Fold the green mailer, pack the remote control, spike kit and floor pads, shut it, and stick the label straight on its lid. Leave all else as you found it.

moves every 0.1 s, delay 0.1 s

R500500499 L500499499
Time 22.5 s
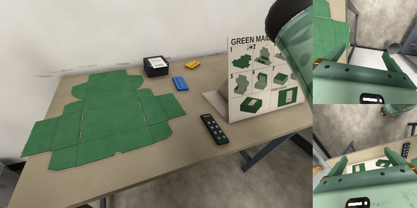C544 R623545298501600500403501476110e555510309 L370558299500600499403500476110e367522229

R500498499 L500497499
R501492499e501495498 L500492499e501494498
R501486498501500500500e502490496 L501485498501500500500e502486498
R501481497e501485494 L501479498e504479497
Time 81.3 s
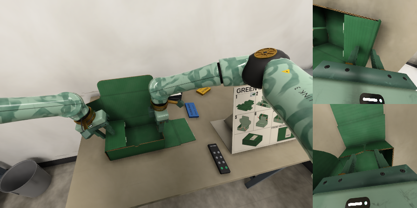C543 R501625343500600501526501403054e563539320 L446625329533594509408534478035e389540274

hold
hold
R500500500
hold
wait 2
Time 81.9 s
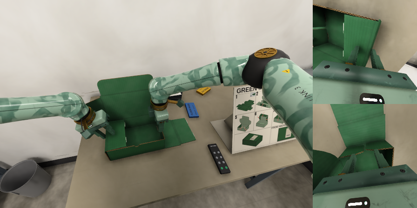C544 R501625343500600501526501403054e562539320 L447625329533594509408534478035e389540273

R500500500
hold
hold
hold
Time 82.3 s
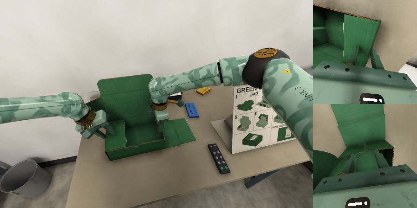C544 R501624343500600501526501403054e562539320 L447625329533594509408534478035e389540274

R500500499500500500506 L500502499500500500504
L501502499500500498500
L501502499500501496500
hold
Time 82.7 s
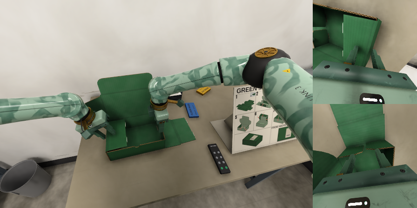C544 R500624343500600501526501403060e563539320 L447625329535593509409536478040e389540273

hold
hold
L502505498500500499505
L503508498500500498508
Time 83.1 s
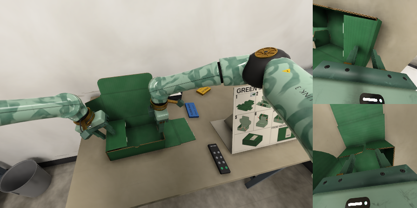C544 R500624343500600501526501403060e563539320 L447625329537593509410538479039e388542273

L503510499500500500500
L502511500499500502495
L501511500498500506500
R501502500 L499509500498500510488
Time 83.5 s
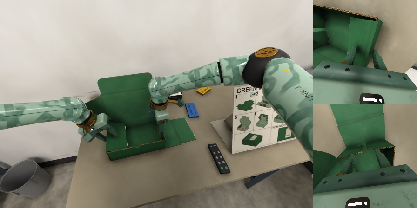C544 R500624343500600501526501403060e563539320 L448629329536593508410537478043e389544273

R501505499 L498508500497500514500
R501509499 L498509499497500516497
L497510499503499518500e520491513
L497511500509499519506e515496509
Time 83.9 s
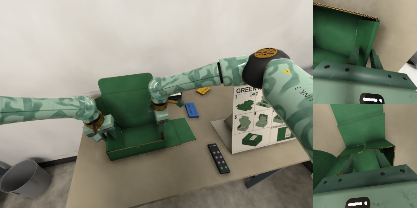C543 R500624344500600502526502403059e562539321 L447632329517598505404517477032e396541279

L498512501513499517500e510506506
L501514501515499514494e507511504
L500513501516499509500e500514500
L498510500515499505479e493517496
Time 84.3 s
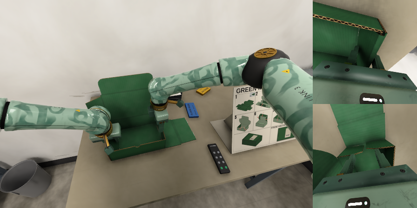C543 R500625344500600502526502403059e562539321 L447637329494597525403500477033e401542282

L492505499510500503500
R501509499 L489504497504500502490
L490505498500500502490
L491506498499500502490
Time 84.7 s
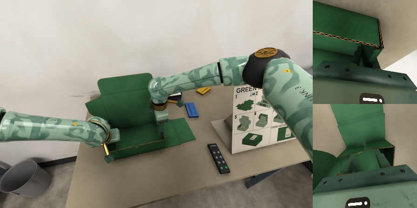C543 R500624343500600502526502403059e562539320 L446637328493593537403503477020e397545280

L493509499
L493513499
L494516499
L494519499498500503493
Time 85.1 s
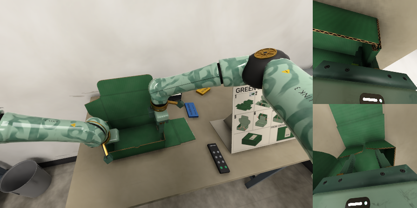C543 R500625343500600502526502403059e562539321 L445638329494592538403503477017e396546280

L494519499
hold
hold
hold
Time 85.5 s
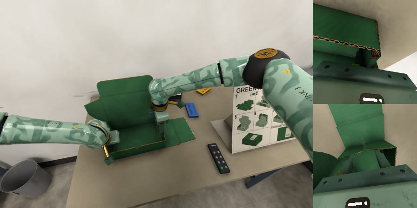C543 R500625343500600503526502403059e563539321 L445640329492592538403501476013e397548280

L496513500
L496516500
L496518500
L496518500
hold
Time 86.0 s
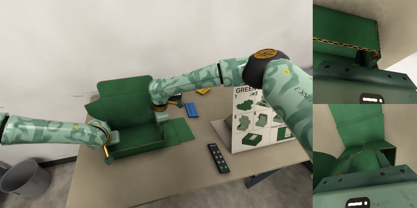C543 R500625344500600503526502403060e562540321 L445641329492592538403501477013e397548281

hold
L496513500
L496509500
L496508500
hold
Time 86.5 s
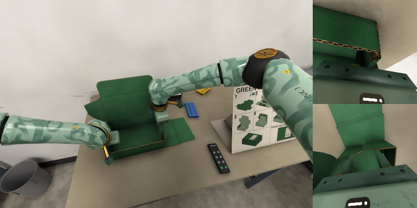C543 R500625343500600502526502403059e562539321 L445641329492592537403501477013e397548280

hold
L496504500499500501510
L496499500499500501503
L497496501
L498495501
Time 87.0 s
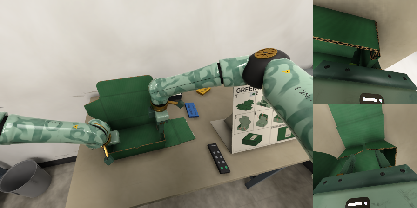C543 R500625343500600502526502403059e563539321 L444640328491593536403500476023e397547280

L499496501
L499498500
hold
L499500500500500500492
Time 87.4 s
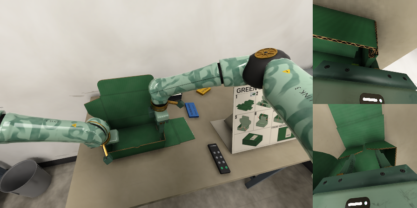C543 R501625343500600502526502403059e563539320 L444639328491593537403500477016e397546279

hold
hold
hold
L500500500500501500497
hold
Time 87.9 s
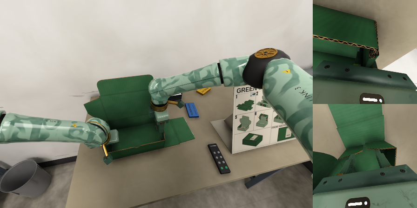C543 R501625343500600503526502403059e563539320 L444639328491593536403500476010e397546279

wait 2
L500499500500501499503
hold
L500500500
L501505501
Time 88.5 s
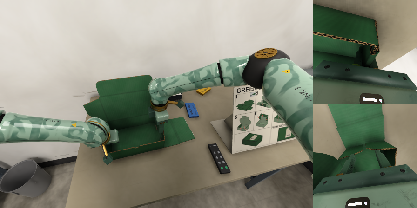C543 R500625343500600503526503403060e563539320 L444638328491593536403500476013e397546279

L500508501
L500509500500500500497
L500509500
hold
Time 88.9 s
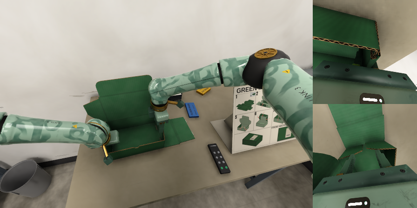C543 R500625343500600503526503403060e563539320 L444640328491593536403500477013e397548279

hold
hold
L500508500
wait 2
L500512500
L500516500
L500517500
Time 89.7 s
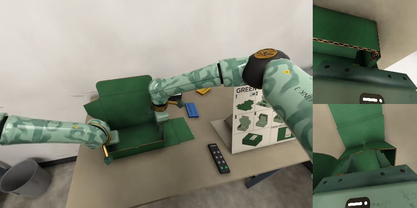C543 R500625344500600503526503403060e563540321 L444641329492593536403501476012e397548280

L500518500
L500518500500501501500
L500517500
L500512500
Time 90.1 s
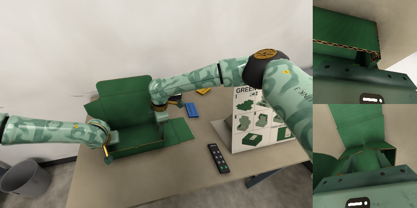C543 R500625344500600503526503403060e563540321 L444641329492593536403500476012e397549280

L500508500e503502501
hold
L500507501
hold
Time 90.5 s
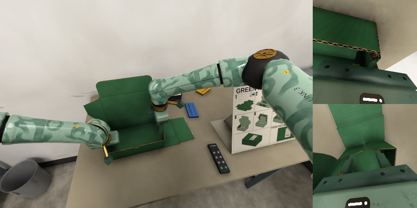C543 R500625344500600503526503403060e563540321 L444642328492593535403500477012e398548280

hold
L499503501501500501503
L499498501
L498495501
L499493501
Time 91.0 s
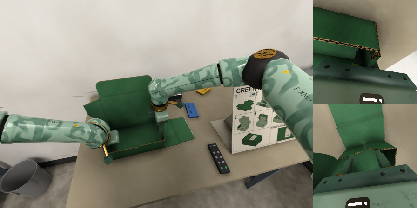C543 R500625344500600503526503403060e563540320 L444641328492594534403500476015e398547280

L500495501
L500498501501500500500
hold
L500501500500500500493
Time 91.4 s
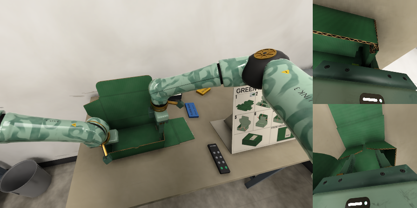C543 R500625344500600503526503403060e563540320 L444639328491593536403500477015e397546279

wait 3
L501501500500501500500
L501501500500501500497
L501503500500501500506
L501506500
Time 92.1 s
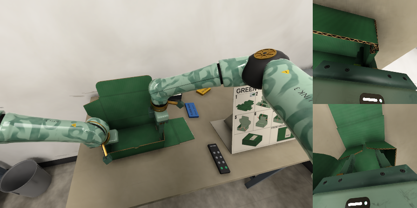C543 R500625344500600503526503403060e563540320 L444639328491593536403500476009e397546279

L500510500
L500514500
L500514500
L500512500
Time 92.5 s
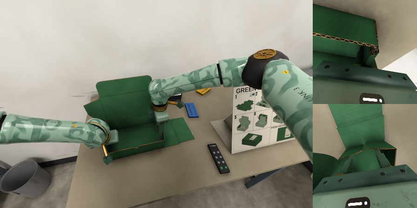C543 R500625344500600503526503403060e562540321 L443640329491593537403500476009e397547280

hold
hold
L500513500
L500516500
L500517500
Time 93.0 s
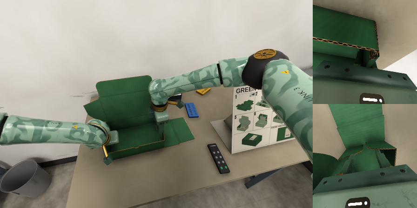C543 R500626344500600503526503403060e562540321 L444641329491593536403500476010e397548280

L500518501
hold
L500516501
L500512501
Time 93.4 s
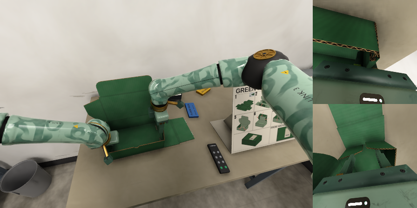C543 R500626344500600503526503403060e562540321 L444642329491593535403500476009e397549280

L500508501
L500507501
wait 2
L500510501
L500513501
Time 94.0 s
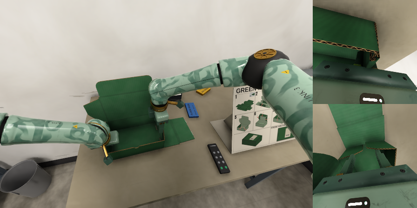C543 R500625344500600503526503403060e563540321 L444641328491593535403500476009e397548280

L500515501
L500517501
hold
hold
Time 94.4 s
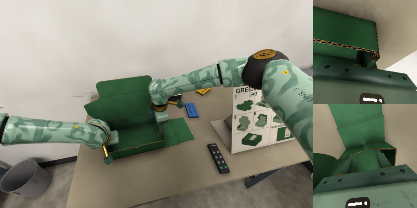C543 R500626344500600503526503403060e562540321 L444642329491593535403500476009e397549280

hold
hold
hold
L500517501
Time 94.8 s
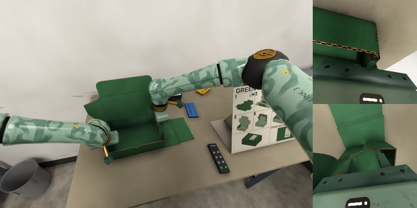C543 R500626344500600503526503403060e562540321 L444642329491593535403500476010e397549280

hold
L500518501
hold
hold
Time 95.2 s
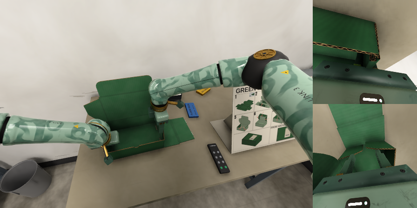C543 R500626344500600503526503403060e562540321 L444642329491593535403500476010e397549280

hold
hold
hold
hold
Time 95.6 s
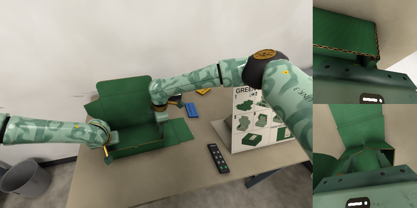C543 R500626344500600503526503403060e562540321 L444642329491593535403500476010e397549280

L500501502500500500500
hold
hold
hold
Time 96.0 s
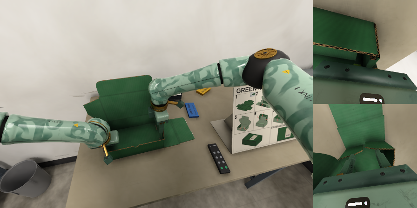C543 R501625343500600503526503403059e563539320 L444642328492594533403500476010e398548279

L500500500500500500500
hold
hold
hold
hold
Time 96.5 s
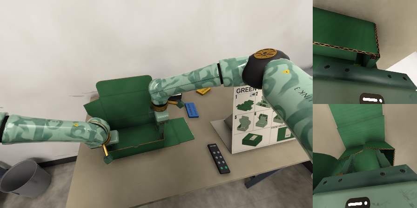C543 R501625344500600503526503403060e563540320 L444642328492594533403500476009e397548280

L500500501501500500510
L500500501501500500505
hold
hold
hold
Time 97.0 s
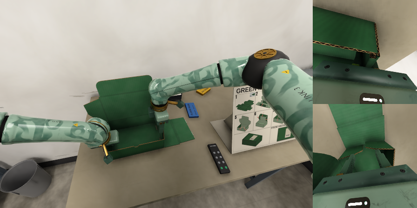C543 R501625344500600503526503403060e563540320 L444641328492594533403500476014e397548280

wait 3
R497504498 L499516501503501501500
R494501497 L499527501506502502500
R494493498 L498531499505501501500
R500501503500500500489 L499501504501500500500
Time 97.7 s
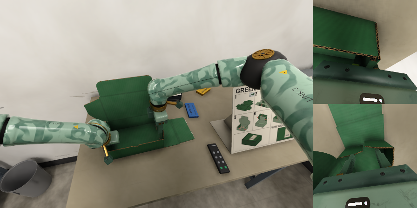C543 R499626343500600502526502403060e561540321 L444642329492593536403500477014e397550280

hold
R501504501 L499502505503500501500
hold
hold
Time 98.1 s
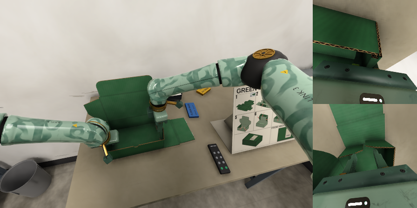C544 R499625343500600503526503403049e562540320 L444641329493593535403501477014e397549279

hold
hold
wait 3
R500493501498501500503
R502486502496502500500
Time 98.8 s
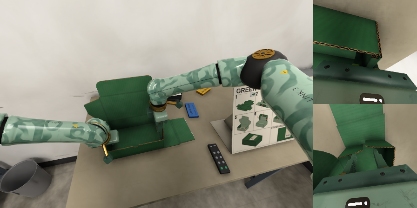C543 R499625343500600503526503403049e562540320 L444641329492593536403501477014e397549279

R514489505
R525498507
R523511505
R512519503
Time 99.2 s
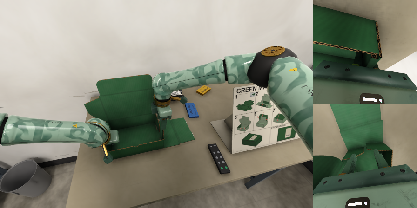C543 R505622345500600499524499403052e567538320 L444641329492593536403501477014e397549279

R499518500
R491512498
R487506496
R486502496
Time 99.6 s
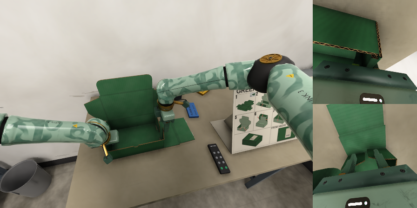C544 R506629345500600499524499403052e567543320 L444641329492593536403501477014e397549279

R490500498 L499501500
R498499500 L499499499502499501493
R510497502e508494499 L499498500
R518494504500502500486 L499500499
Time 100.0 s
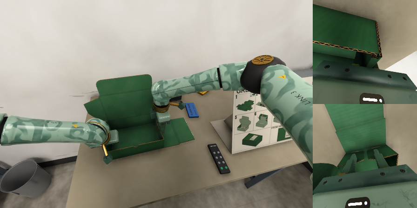C544 R503629344500600499524499403052e564543320 L444641329492593536403501477014e397549279

R517492504500511500500 L494500499
R510491502499520500485 L486500496
R500490499499525501500 L475500494
R493490497499528501487 L467500492
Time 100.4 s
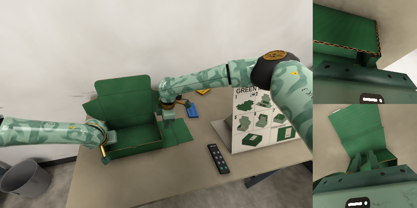C544 R509626346500600499509499400023e568540319 L441641328491593537403500476009e394549277

R490493497499528500500 L464500491
R490495497499528500497 L466500492500500501500e476504477
R496498499499528501500 L473500494
R505502501499528501495 L481500495500500501506
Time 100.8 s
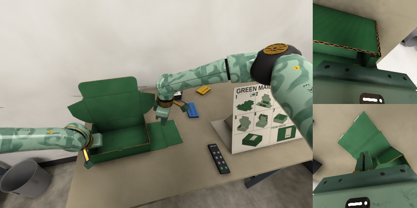C544 R505623345498600498468498405003e566536320 L427641325492593537403500477009e384549269

R514507503498528501500e507497499 L491500498
R520510504498528501500e513500498 L497500500
R522513505499528501500e518510498 L499503500
R522515505499528501500 L500505500
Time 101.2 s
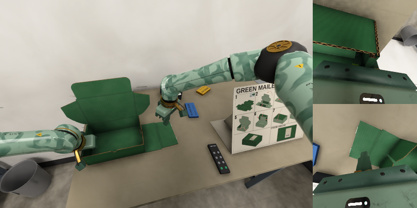C544 R510626346496600497432495427000e569535319 L422641324491593536403500477015e381549265

R521516505499527500500 L500508499
R520515505499526500500e515513497 L500509499
R516514504499522501500e516513496 L499509499
R514511504500518501500e512509497
